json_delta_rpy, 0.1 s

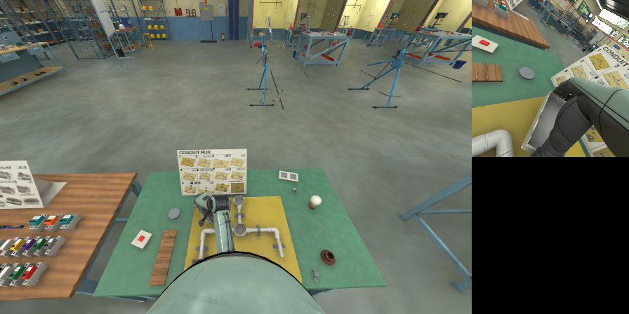R 514 167 64, 0 1 -100, 73 69 1, 115, tips 19 -17 144, 28 133 145, 5 132 147, -16 131 143. Base. Head 0 45. Camera 111 0 891, 71 0 -71, 0 -100 0

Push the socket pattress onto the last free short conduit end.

{"arm": {"position": {"x": -1.0, "y": -7.8, "z": -0.3}, "rotation": {"roll": 0.1, "pitch": -0.2, "yaw": 0.9}, "thumb": {"thumb_x": -0.6, "thumb_y": -0.9, "thumb_z": -0.5}}}
